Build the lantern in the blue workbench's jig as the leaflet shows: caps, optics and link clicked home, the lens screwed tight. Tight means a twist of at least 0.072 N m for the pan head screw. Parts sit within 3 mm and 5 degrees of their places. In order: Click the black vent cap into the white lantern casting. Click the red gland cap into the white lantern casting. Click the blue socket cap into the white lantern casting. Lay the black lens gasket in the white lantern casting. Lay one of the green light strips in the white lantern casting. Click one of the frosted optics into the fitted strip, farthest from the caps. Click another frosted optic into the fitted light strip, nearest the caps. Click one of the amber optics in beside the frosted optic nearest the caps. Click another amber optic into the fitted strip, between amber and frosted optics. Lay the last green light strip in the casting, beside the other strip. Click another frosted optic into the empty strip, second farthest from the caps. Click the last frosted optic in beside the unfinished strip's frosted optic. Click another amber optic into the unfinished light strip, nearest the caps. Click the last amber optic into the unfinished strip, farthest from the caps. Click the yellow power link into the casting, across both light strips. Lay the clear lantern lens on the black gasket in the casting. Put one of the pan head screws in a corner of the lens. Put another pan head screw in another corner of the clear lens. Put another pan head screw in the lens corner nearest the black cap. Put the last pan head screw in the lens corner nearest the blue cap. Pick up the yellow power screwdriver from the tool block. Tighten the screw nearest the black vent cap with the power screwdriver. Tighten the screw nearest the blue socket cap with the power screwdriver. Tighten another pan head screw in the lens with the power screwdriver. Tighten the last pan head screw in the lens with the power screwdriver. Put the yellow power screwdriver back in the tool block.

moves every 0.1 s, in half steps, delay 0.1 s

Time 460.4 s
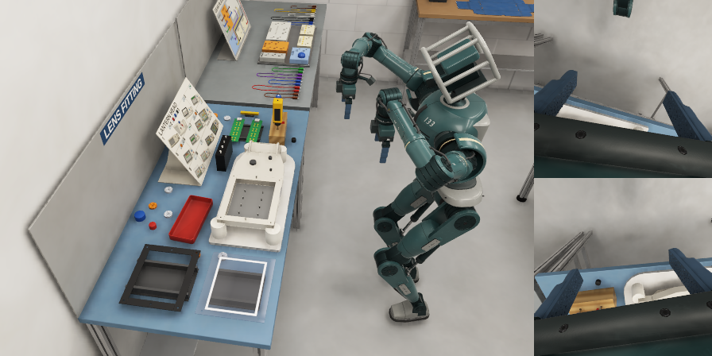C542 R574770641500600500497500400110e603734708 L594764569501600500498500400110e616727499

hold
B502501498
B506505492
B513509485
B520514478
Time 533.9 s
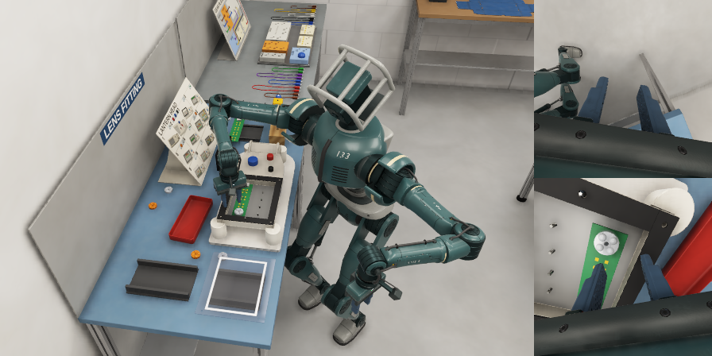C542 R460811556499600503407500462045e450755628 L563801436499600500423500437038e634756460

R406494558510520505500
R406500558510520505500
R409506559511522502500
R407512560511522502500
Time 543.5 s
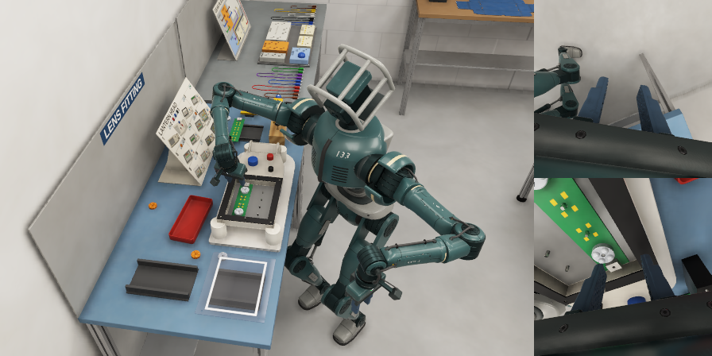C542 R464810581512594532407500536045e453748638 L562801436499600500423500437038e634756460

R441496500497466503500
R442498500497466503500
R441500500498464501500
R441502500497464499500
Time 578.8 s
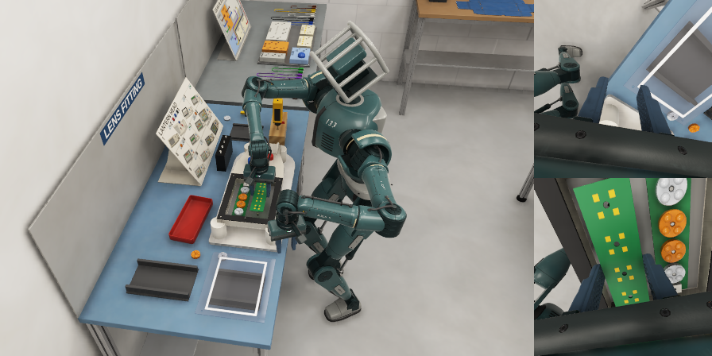C542 R489813565500600500401500515050e483744638 L510801489500600500403500474038e585757482

hold
hold
hold
R501510502
R503520503
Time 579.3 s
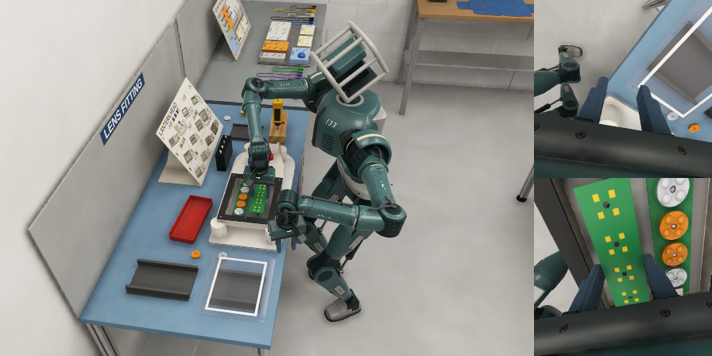C542 R488814565500600500401500515050e483744638 L510801489500600500403500474038e585757482

R503522503
R503518501
R500512500499500498500
hold
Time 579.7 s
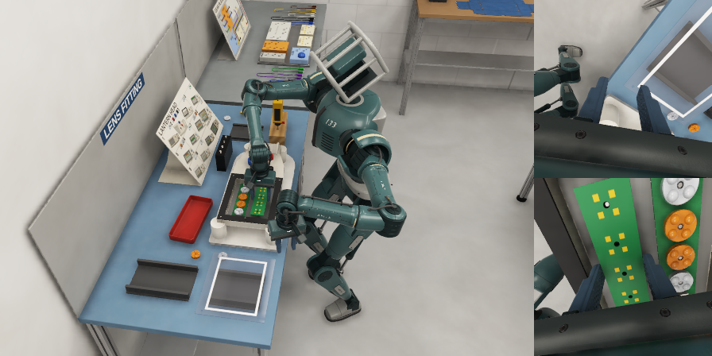C542 R489819565500600500401500515050e483746638 L510801489500600500403500474038e585757482

R500502500
R500506500
R500508500
R500508500
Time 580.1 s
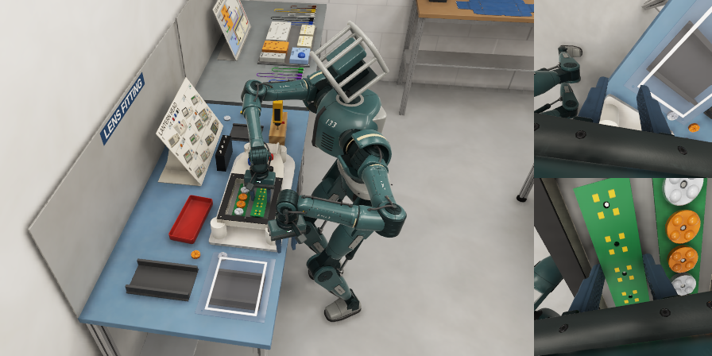C542 R489820565501600500401501515050e483747638 L510801489500600500403500474038e585757482

hold
hold
R500500500
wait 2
R500506500
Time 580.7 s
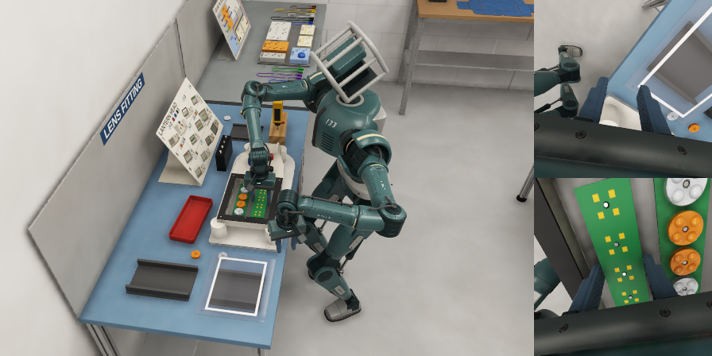C542 R489821565501600500401501515050e482748638 L510801489500600500403500474038e585757482

R500512500
R500510500
hold
hold
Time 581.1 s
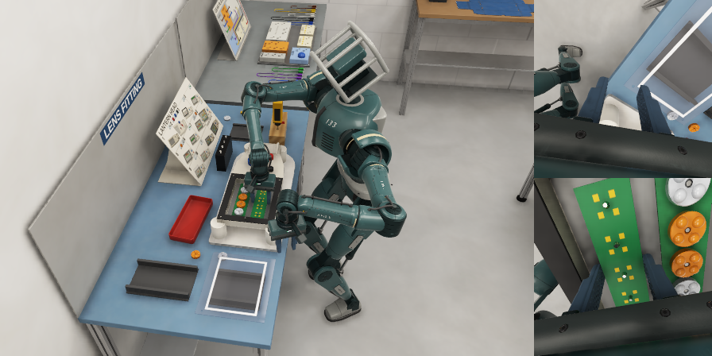C542 R489822565500600500401500515050e482749638 L510801489499600500403500474038e585757482

R500504500500500500514
R500504500500500500508
hold
hold
hold
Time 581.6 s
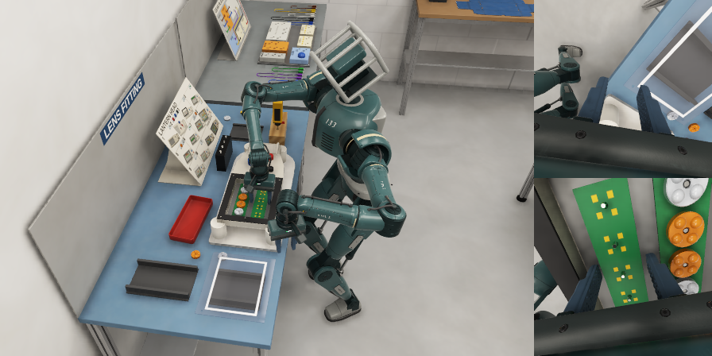C542 R488822565500600500401500515057e482749638 L510801489500600500403500474038e585757482

hold
R502488499 L500484500
R500472506 L497474503500502500507
R492458535500498500500 L473490520500508500500
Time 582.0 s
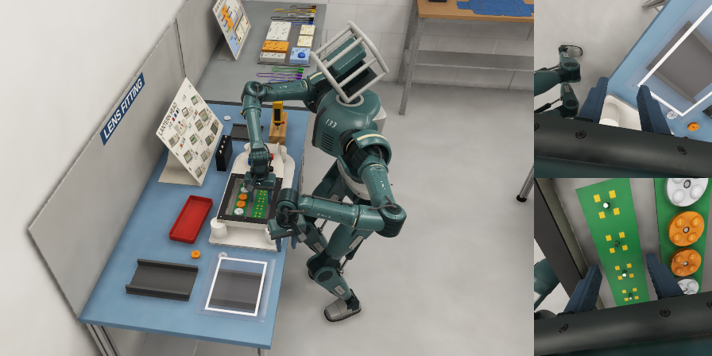C542 R489820565500600500401500515058e483748638 L510799490500600500403500474039e585756482

R482456566500496500500 L448514538500514500500
R475462588500492500500 L437534549500518500500
R472468599500490500500 L435546549500522500500e435482509
R474474603502490499500 L437552549498524501500
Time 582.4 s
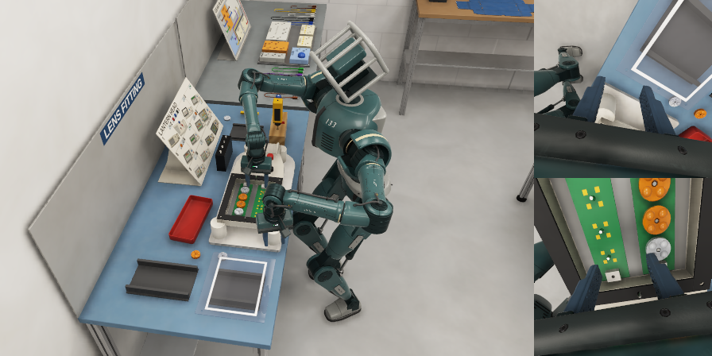C542 R485812581500600500401500511058e479742652 L499803498500600501401500486045e575753482

R473478601502490499500e498482601 L439552548498524501500
R471480602502490499500e505486600 L438556546500524500500
R472480604502490499500e511494605 L439558543501522502500
R472482604500490500500e517500605 L447556541501520502500
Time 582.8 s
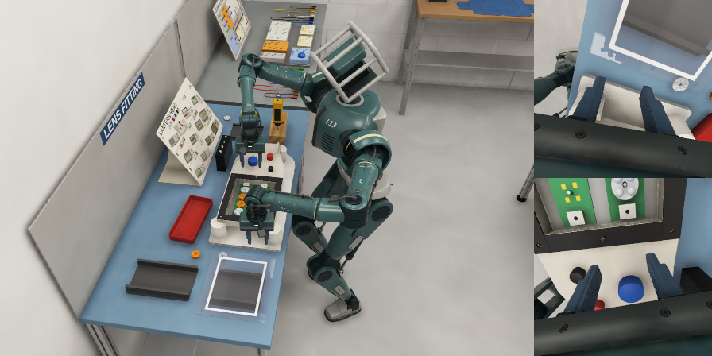C542 R479807604500600500400500503058e479738675 L485815509500600500400500504045e559752486

R473484606502490499500 L454556536500518500500
R473484606502490499500 L470548522498512501500
R474486603502490499500 L488538507
R474486603502490499500 L498522501501500502500
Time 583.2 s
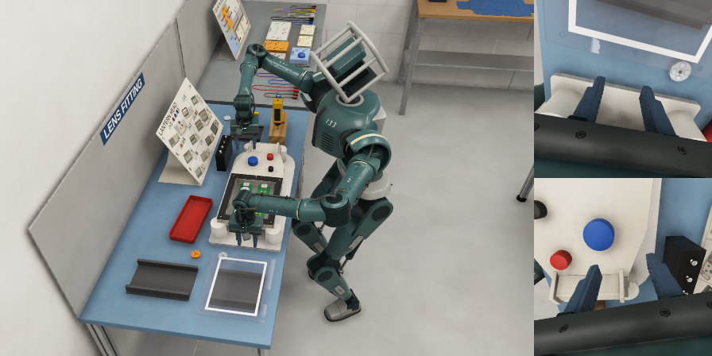C542 R473803627500600500400500495058e484740698 L477827515501600500401501516045e547755490

R473488601502490499500e545516583 L500506500
R472490604500490500500e552516579
R473490606501490502500
R473490606503490501500
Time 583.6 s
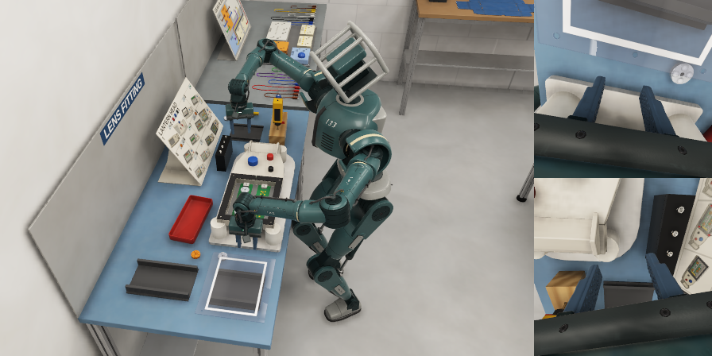C542 R467800650500600499401500487058e494744718 L477829515500600500401500515045e546756490

R473492606502490499500
R472494604502490499500
R470496605502490499500
R473500601502490499500
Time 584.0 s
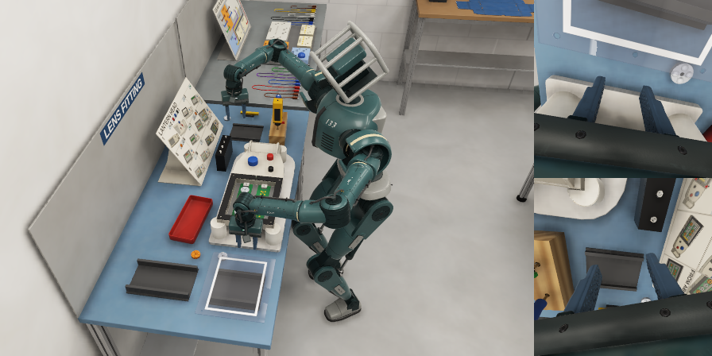C542 R461799673500600499402500479058e506751731 L477829515500600500401500515045e547756490

R476506596503490501500
R482512573
R487516547
R494512524
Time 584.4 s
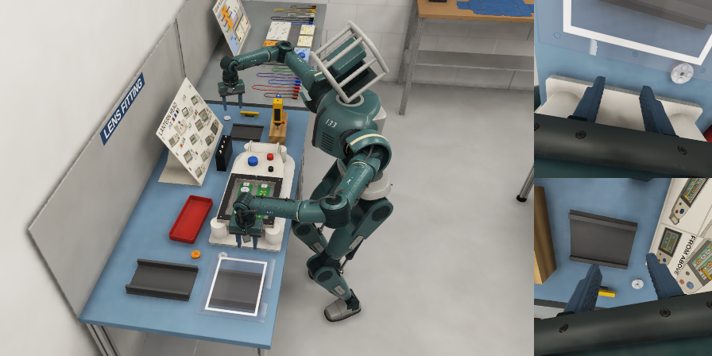C542 R456800691500600500403500474058e514756737 L477829515500600500401500515045e547756490

R498504507500500500500
hold
R499500498
hold
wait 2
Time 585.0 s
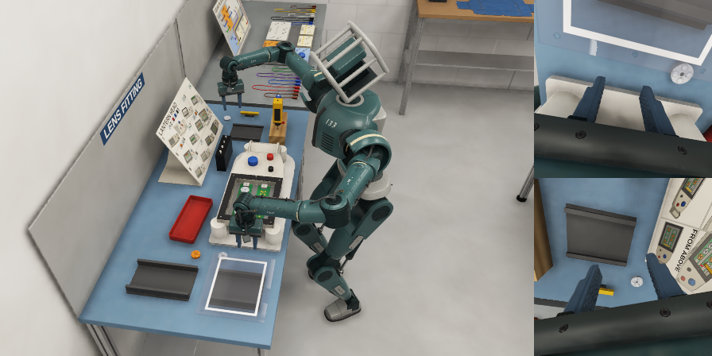C542 R455801693500600500403500474058e515757738 L477829515500600500401500515045e547756490

L501500497
hold
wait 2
L493518492
L488536485
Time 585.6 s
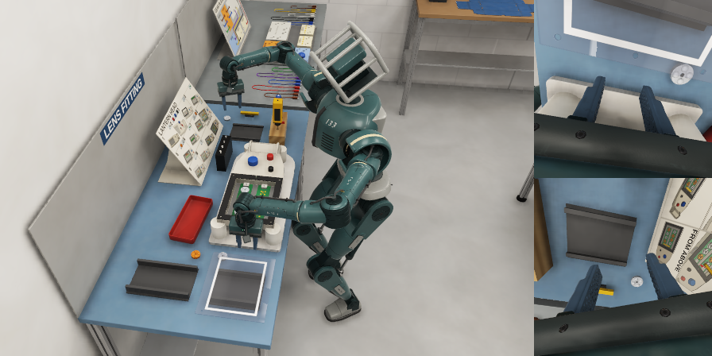C542 R455801693500600500403500474058e515757738 L477829515500600500401500515045e547756490

L491538482
L496530482
L496518478
L496506472
